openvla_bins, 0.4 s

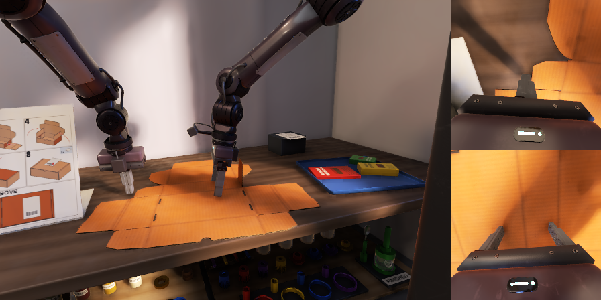R -25 98 702, -15 96 23, -12 -25 96, 95. L -274 110 701, 3 91 42, 99 -8 10, 0. Base. Camera 293, -5 -97 -26

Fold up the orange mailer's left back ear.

129 136 130 128 128 128 221 133 135 130 128 128 128 0 128 128 128
